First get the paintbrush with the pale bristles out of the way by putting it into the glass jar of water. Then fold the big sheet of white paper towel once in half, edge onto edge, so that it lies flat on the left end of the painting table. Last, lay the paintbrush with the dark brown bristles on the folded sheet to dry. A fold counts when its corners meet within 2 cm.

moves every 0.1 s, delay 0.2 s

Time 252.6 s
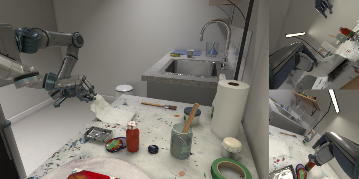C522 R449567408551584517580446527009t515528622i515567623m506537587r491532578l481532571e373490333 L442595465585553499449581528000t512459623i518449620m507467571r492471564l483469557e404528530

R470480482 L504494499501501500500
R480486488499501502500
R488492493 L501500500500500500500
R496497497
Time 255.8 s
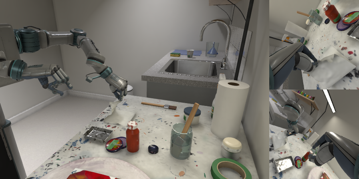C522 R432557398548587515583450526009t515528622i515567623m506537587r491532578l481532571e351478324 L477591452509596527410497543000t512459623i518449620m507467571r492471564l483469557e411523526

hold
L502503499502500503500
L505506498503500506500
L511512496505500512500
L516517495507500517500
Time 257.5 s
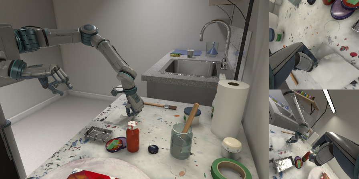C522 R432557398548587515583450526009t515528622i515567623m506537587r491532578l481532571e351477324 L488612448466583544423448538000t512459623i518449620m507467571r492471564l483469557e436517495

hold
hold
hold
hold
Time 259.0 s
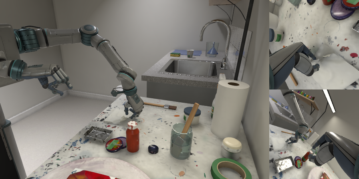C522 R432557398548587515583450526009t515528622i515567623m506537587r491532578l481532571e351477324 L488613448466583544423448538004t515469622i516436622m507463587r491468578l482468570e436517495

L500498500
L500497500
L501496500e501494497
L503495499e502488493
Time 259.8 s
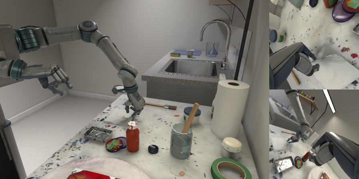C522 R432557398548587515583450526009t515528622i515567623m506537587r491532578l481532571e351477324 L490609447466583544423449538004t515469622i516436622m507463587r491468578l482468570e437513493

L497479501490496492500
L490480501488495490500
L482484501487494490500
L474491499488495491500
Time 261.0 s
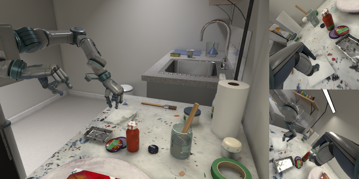C522 R432556398548587515583450526009t515528622i515567623m506537587r491532578l481532571e351477324 L469597445490599505407489535004t515469622i516436622m507463587r491468578l482468570e412521526

hold
hold
L501503500
L503506500499500499500
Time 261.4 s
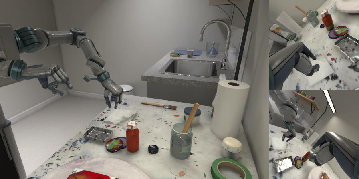C522 R432557398548587515583450526009t515528622i515567623m506537587r491532578l481532571e351477324 L468598445491599504407490535004t515469622i516436622m507463587r491468578l482468570e411522527

L505512500
L507516500499500498500
L509516498499500498500
L510513496499499498500
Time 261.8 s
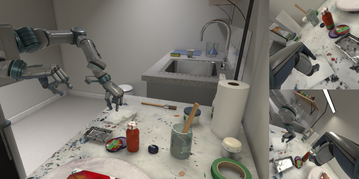C522 R432557398548587515583450526009t515528622i515567623m506537587r491532578l481532571e351477324 L470601445492600503407491535004t515469622i516436622m507463587r491468578l482468570e412521526

L511509494499500498500
L510507493
L510505493
L509504493500499499500
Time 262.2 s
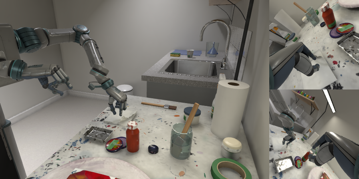C522 R432557398548587515583450526009t515528622i515567623m506537587r491532578l481532571e351477324 L475607443494600502407494535004t515469622i516436622m507463587r491468578l482468570e418518521

L508503494
L508503494
L507504494
L506505495
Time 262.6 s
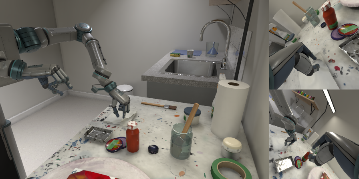C522 R432557398548587515583450526009t515528622i515567623m506537587r491532578l481532571e351477324 L478608440495600502406495535004t515469622i516436622m507463587r491468578l482468570e423515516

L505505495
L504506496
L503506496
L503505498
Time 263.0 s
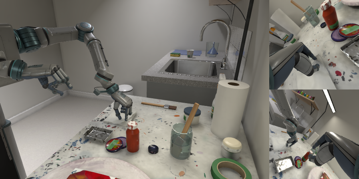C522 R432557398548587515583450526009t515528622i515567623m506537587r491532578l481532571e351477324 L481611437495600502406495535004t515469622i516436622m507463587r491468578l482468570e426514512

L502503499
L501502499
L500501500
hold
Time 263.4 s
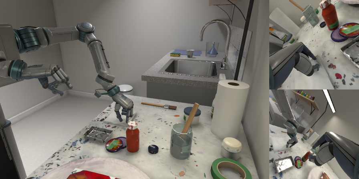C522 R432557398548587515583450526009t515528622i515567623m506537587r491532578l481532571e351477324 L482613436495600502406495535004t515469622i516436622m507463587r491468578l482468570e428514510

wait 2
L500501500
L500503500
L500505500
L500506500e501505499
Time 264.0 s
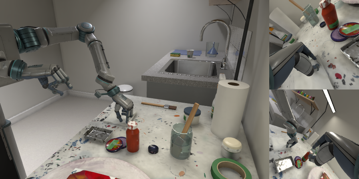C522 R432557398548587515583450526009t515528622i515567623m506537587r491532578l481532571e351477324 L482613436495600502406495535004t515469622i516436622m507463587r491468578l482468570e428515509

L500504500
hold
R500500500 L500500500
hold
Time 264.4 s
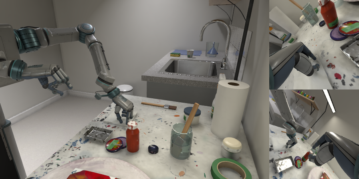C522 R432557398548587515583450526009t515528622i515567623m506537587r491532578l481532571e351478324 L482615436495600502406495535004t515469622i516437622m507463587r491468578l482468570e429516509

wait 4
L500498500
L500496500
L500493502
L501489504500501500500
L502488509
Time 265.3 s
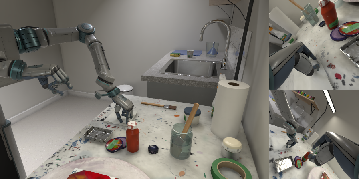C522 R432557398548587515583450526009t515528622i515567623m506537587r491532578l481532571e351478324 L482614436495600502406495535004t515469622i516437622m507463587r491468578l482468570e428516509

L502490514
L503494518
L505497519
L506502517
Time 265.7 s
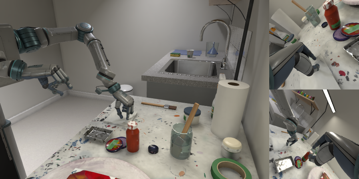C522 R432557398548587515583450526009t515528622i515567623m506537587r491532578l481532571e351478324 L483609440495600502407495536004t515469622i516437622m507463587r491468578l482468570e425515514

L505506513
L504508507
L503509503
L503508501
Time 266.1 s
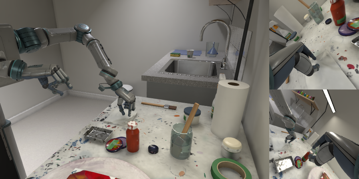C522 R432557398548587515583450526009t515528622i515567623m506537587r491532578l481532571e351478324 L485610447495600502407495536004t515469622i516437622m507463587r491468578l482468570e421516518

L502506500
hold
L501499500
L501494502
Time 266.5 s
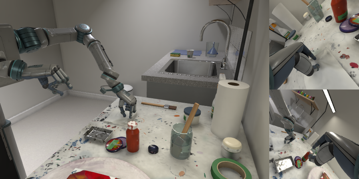C522 R432557398548587515583450526009t515528622i515567623m506537587r491532578l481532571e351478324 L486613448495600502407495536004t515469622i516437622m507463587r491468578l482468570e423517516

L501491506
L502490512
L503490517
L504493519
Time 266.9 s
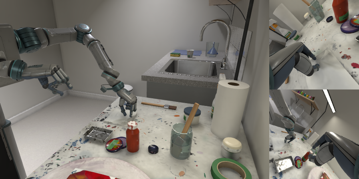C522 R432557398548587515583450526009t515528622i515567623m506537587r491532578l481532571e351478324 L486611450495600502407495535004t515469622i516437622m507463587r491468578l482468570e420517519

L505497519
L506502516
L507505513
L505508508
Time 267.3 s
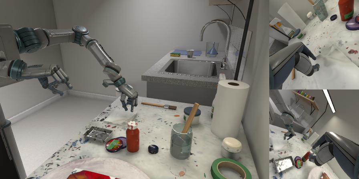C522 R432557398548587515583450526009t515528622i515567623m506537587r491532578l481532571e351478324 L488608457495600502407495536004t515469622i516437622m507463587r491468578l482468570e415519523

L504508504
L503508501
L502508500
L501506500
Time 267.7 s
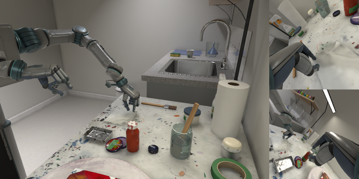C522 R432557398548587515583450526009t515528622i515567623m506537587r491532578l481532571e351478324 L490611461495600502407495535004t515469622i516437622m507463587r491468578l482468570e415519523

L501503500
L501498501
L501492502
L503486508
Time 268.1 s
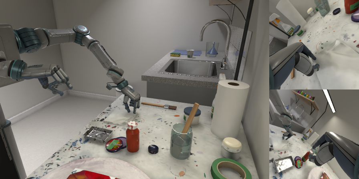C522 R432557398548587515583450526009t515528622i515567623m506537587r491532578l481532571e351478324 L491613461495600502407495536004t515469622i516437622m507463587r491468578l482468570e417519522

L505483514
L507481522
L509480527
L510481528
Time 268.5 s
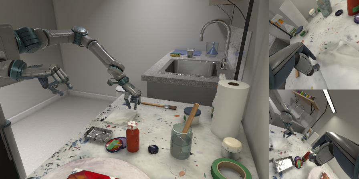C522 R432557398548587515583450526009t515528622i515567623m506537587r491532578l481532571e351478324 L493608465495600502407495535004t515469622i516437622m507463587r491468578l482468570e413520525

L509483526
L506488519e493501505
L504493512501499500500e499493502
L503496506e502492501
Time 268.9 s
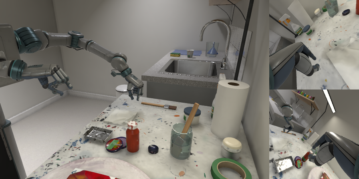C522 R432557398548587515583450526009t515528622i515567623m506537587r491532578l481532571e351478324 L496600476495600502407495535004t515469622i516437622m507463587r491468578l482468570e405527530

Re499500500 L502497502e502492500
hold
hold
hold
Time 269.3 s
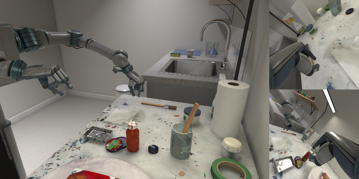C522 R432557398548587515583450526009t515528622i515567623m506537587r491532578l481532571e352477324 L498597479495600502406495535004t515469622i516437622m507463587r491468578l482468570e405524530

hold
L497502497500501500500
L492504492
L485506484
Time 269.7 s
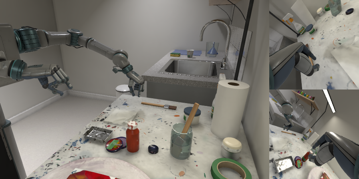C522 R432557398548587515583450526009t515528622i515567623m506537587r491532578l481532571e351477324 L498597479495600502406495535004t515469622i516437622m507463587r491468578l482468570e405523530

L479508476
L474510471500500499500
L472512468
L472512468499500499500
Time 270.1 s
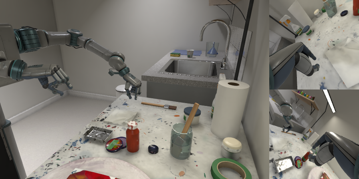C522 R432557398548587515583450526009t515528622i515567623m506537587r491532578l481532571e351477324 L492600473495600502407495536004t515469622i516437622m507463587r491468578l482468570e404523530

L473511469
L476511471
L481511474
L485512477
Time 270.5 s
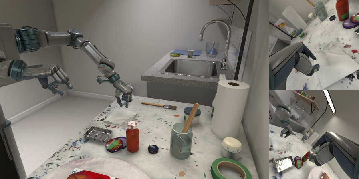C522 R432557398548587515583450526009t515528622i515567623m506537587r491532578l481532571e351477324 L480605459497600501407497536004t515469622i516437622m507463587r491468578l482468570e405524530

L488511480
L492510485
L496509489
L500508492e508502493
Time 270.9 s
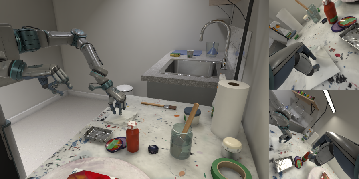C522 R432557398548587515583450526009t515528622i515567623m506537587r491532578l481532571e351477324 L472610449497600501407497536004t515469622i516437622m507463587r491468578l482468570e411523526

L502507495e506504494
L504505496
L505502496
L506501495
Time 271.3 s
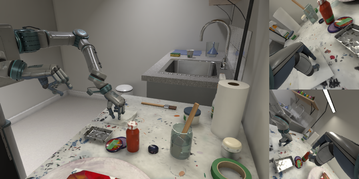C522 R432557398548587515583450526009t515528622i515567623m506537587r491532578l481532571e351478324 L472614445497600501407496536004t515469622i516437622m507463587r491468578l482468570e415524523

L506500494
L507500493
L507500493
L508500494
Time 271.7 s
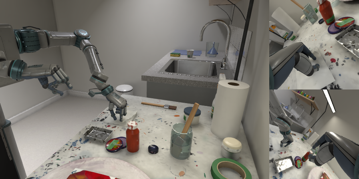C522 R432557398548587515583450526009t515528622i515567623m506537587r491532578l481532571e351477324 L474614442497600501407496536004t515469622i516437622m507463587r491468578l482468570e418524521

L507499493
L508499493
L508500493
L507500494
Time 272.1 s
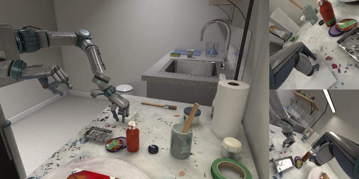C522 R432557398548587515583450526009t515528622i515567623m506537587r491532578l481532571e351477324 L477614439497600501407496536004t515469622i516437622m507463587r491468578l482468570e421524518

L507500493
L508500493
L508500493
L507499494
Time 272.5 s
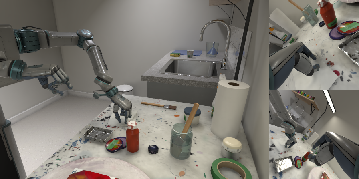C522 R432557398548587515583450526009t515528622i515567623m506537587r491532578l481532571e351477324 L480614436497600501407496536004t515469622i516437622m507463587r491468578l482468570e424524514

L507498494
L505495496
L504491499
L504488505
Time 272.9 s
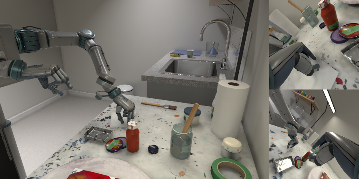C522 R432557398548587515583450526009t515528622i515567623m506537587r491532578l481532571e351477324 L484614434497600501407496536004t515469622i516437622m507463587r491468578l482468570e427524511

L503486512
L504485522
L505485530
L506485535
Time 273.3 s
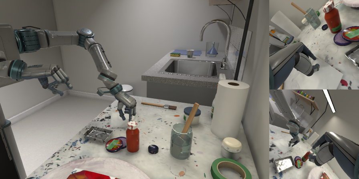C522 R432557398548587515583450526009t515528622i515567623m506537587r491532578l481532571e351478324 L486609436497600501407497536004t515469622i516437622m507463587r491468578l482468570e425522514

L506486537
L507487538
L508489538
L511492539
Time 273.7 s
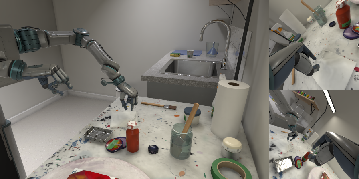C522 R432557398548587515583450526009t515528622i515567623m506537587r491532578l481532571e351478324 L488602450497600501407497536004t515469622i516437622m507463587r491468578l482468570e415522523

L514495540
L514497538
L513498534
L510499526
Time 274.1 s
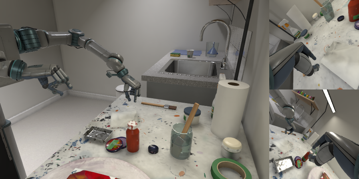C522 R432557398548587515583450526009t515528622i515567623m506537587r491532578l481532571e351478324 L493598467497600501407497536004t515469622i516437622m507463587r491468578l482468570e407523529

L506499516
L503499507
hold
hold
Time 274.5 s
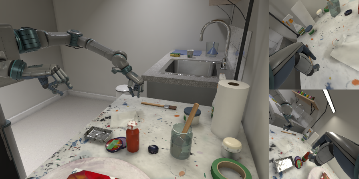C522 R432557398548587515583450526009t515528622i515567623m506537587r491532578l481532571e351478324 L497598479497600501407496536004t515469622i516437622m507463587r491468578l482468570e404524530

hold
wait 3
L500501499
hold
hold
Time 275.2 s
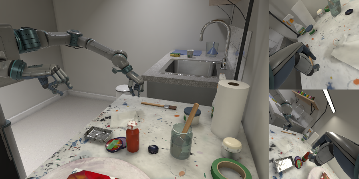C522 R432557398548587515583450526009t515528622i515567623m506537587r491532578l481532571e351477324 L497598479497600501407496536004t515469622i516437622m507463587r491468578l482468570e404524530

hold
L498501496
L496502491500499499500
L492504482500497499500
L488505473499496499500
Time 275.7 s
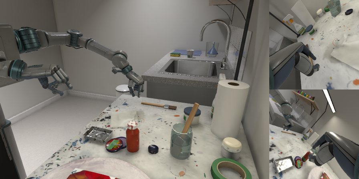C522 R432557398548587515583450526009t515528622i515567623m506537587r491532578l481532571e351477324 L497598478497600501407496536004t515469622i516437622m507463587r491468578l482468570e404524530

L486507467499496498500
L485508463500495498500
L484508461500495498500
L484509461499495498500
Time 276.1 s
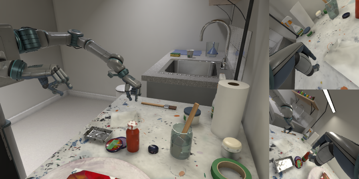C522 R432557398548587515583450526009t515528622i515567623m506537587r491532578l481532571e351477324 L493600468499600500405499531004t515469622i516437622m507463587r491468578l482468570e406524529

L486510465499495498500
L488511469499496499500e519499484
L491513474e517502484
L494514479500499500500e516502485
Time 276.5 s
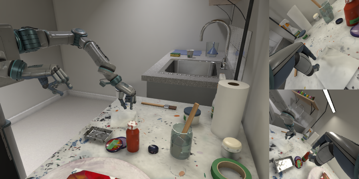C522 R432557398548587515583450526009t515528622i515567623m506537587r491532578l481532571e351477324 L486604451502600500403502523004t515469622i516437622m507463587r491468578l482468570e414522524

L497513486e512503488
L499511491
L499508496
L500504499
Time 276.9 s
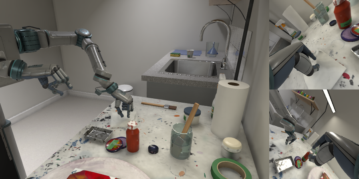C522 R432557398548587515583450526009t515528622i515567623m506537587r491532578l481532571e351477324 L483610442502600500402502521004t515469622i516437622m507463587r491468578l482468570e421523518

L500502501
hold
hold
hold
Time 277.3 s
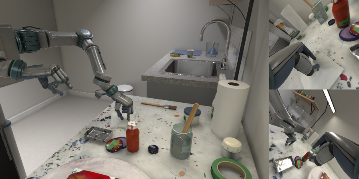C522 R432557398548587515583450526009t515528622i515567623m506537587r491532578l481532571e351478324 L483612441502600499402502521004t515469622i516437622m507463587r491468578l482468570e423524516

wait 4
L500501501
L500503501
L500505500
L500506500
L500505500
hold
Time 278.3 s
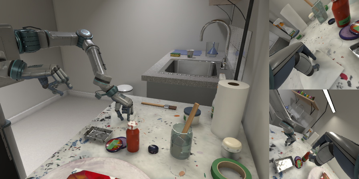C522 R432557398548587515583450526009t515528622i515567623m506537587r491532578l481532571e351478324 L483614441502600499402502521004t515469622i516437622m507463587r491468578l482468570e423524516

hold
L500500500
hold
Lt501500501
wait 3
L502501499500500499500t500513500i499488501
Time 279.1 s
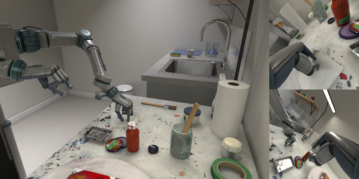C522 R432557398548587515583450526009t515528622i515567623m506537587r491532578l481532571e351478324 L483615441502600499402502521003t515468622i516437622m507463587r491468578l482468570e423524516

L503501499500500498500t501529499i500477500
L502501500499500498500t501535498i500478500
L502501500499500498500t501530496
L502502500t501519496
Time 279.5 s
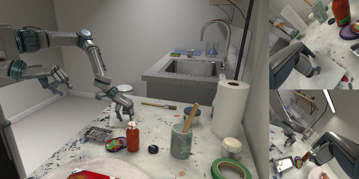C522 R432557398548587515583450526009t515528622i515567623m506537587r491532578l481532571e351478324 L484614441504600499402504521027t515484622i515420623m507463587r491468578l482468570e423524515

L503501500
L503500500t500502500i500499500
L503499499t500494502
L503500499t499488503
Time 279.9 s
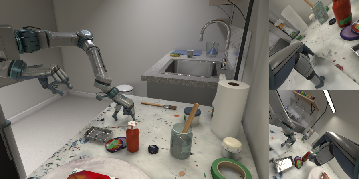C522 R432557398548587515583450526009t515528622i515567623m506537587r491532578l481532571e351478324 L485615441505600499402506521055t516508618i515412622m507463587r491468578l482468570e423524515

L504500499t499487502
L504500500t499488501
L504501499t500491501
L503501499t500493501
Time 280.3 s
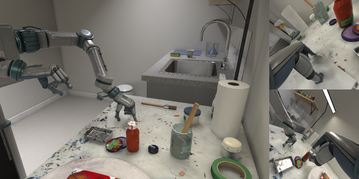C522 R432556398548587515583450526009t515528622i515567623m506537587r491532578l481532571e351478324 L486614440505600499402506521044t515497621i515412622m507463587r491468578l482468570e424524515

L503501500t501498501i500504501m500501499
L504501500t501495500i500509501m500502496r500501496l501500498
L504501500t500493500i500511501l501501496
L504501499t500501500i500496500m500499501r500500501l500500501
